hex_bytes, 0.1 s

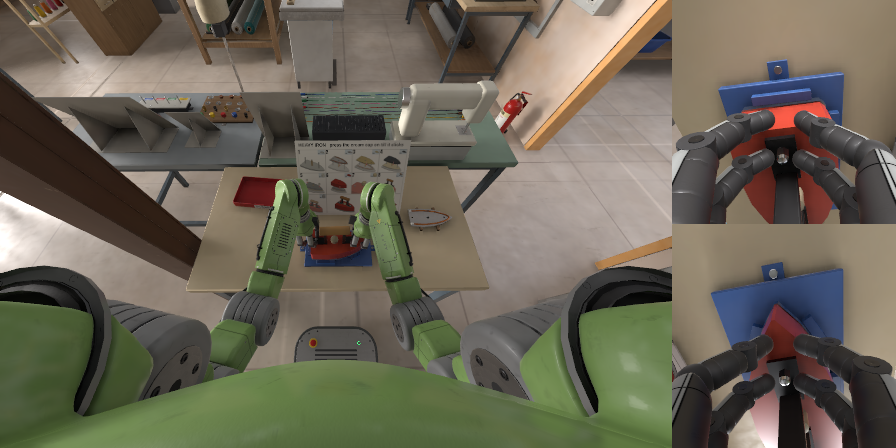R 80 724 355, -12 99 2, -14 1 -99, 15, tips 18 -16 147, 18 16 146, -18 16 147, -18 -16 147. L -90 726 357, 11 99 -2, 15 1 99, 14, tips 18 15 147, 18 -15 146, -18 -16 147, -18 16 147. Base. Head 0 60. Camera 816, 0 87 50, 100 0 0

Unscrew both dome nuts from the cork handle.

7F983B802857803AC4DF6800800800800800800800800800800800800801834801859802ADDE28800800800800800800800800800800800800800800800800800
